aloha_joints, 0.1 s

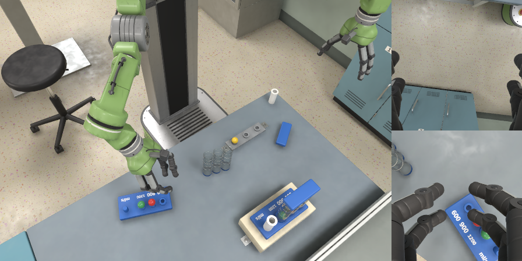R joints 39 10 28 61 63 -109 54, 548 -426 129, 40 27 -88, 57 -82 1, 27, tips 18 -22 147, 18 22 147, -18 21 146, -18 -21 146. L joints 6 10 47 55 127 141 124, 573 239 206, 3 -2 -100, -100 -7 -3, 126, tips 18 74 147, 18 -74 147, -18 -74 147, -18 74 147. Torso joints 825. Camera 863 -557 867, -45 33 -83, 59 81 0
[0.100, 0.167, 0.817, 0.956, 2.213, 2.464, 2.161, 1.00, 0.018, 0.074, 0.147, 0.018, -0.074, 0.147, -0.018, -0.074, 0.147, -0.018, 0.074, 0.147, 0.680, 0.173, 0.493, 1.072, 1.095, -1.910, 0.943, 0.22, 0.018, -0.022, 0.147, 0.018, 0.022, 0.147, -0.018, 0.021, 0.146, -0.018, -0.021, 0.146, 0.825]

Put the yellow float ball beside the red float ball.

[0.100, 0.168, 0.816, 0.957, 2.214, 2.463, 2.161, 1.00, 0.018, 0.074, 0.147, 0.018, -0.074, 0.147, -0.018, -0.074, 0.147, -0.018, 0.074, 0.147, 0.593, 0.041, 0.591, 1.175, 1.121, -1.977, 1.059, 0.22, 0.018, -0.022, 0.147, 0.018, 0.022, 0.147, -0.018, 0.021, 0.146, -0.018, -0.022, 0.146, 0.825]
